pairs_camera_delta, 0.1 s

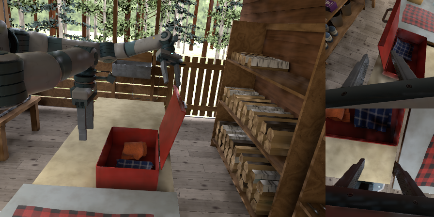R -270 80 844, -8 94 34, 2 35 -94, 80. L 45 -124 1128, 9 91 -41, -84 -15 -52, 60. Base. Camera 1386, 9 -94 -33

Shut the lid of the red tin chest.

R: position x=-45 y=+15 z=-63 rotation rx=-0.3 ry=-0.3 rz=+0.6 | L: position x=+0 y=+0 z=+0 | base forward=+0 left=+0 turn_left=+0.0
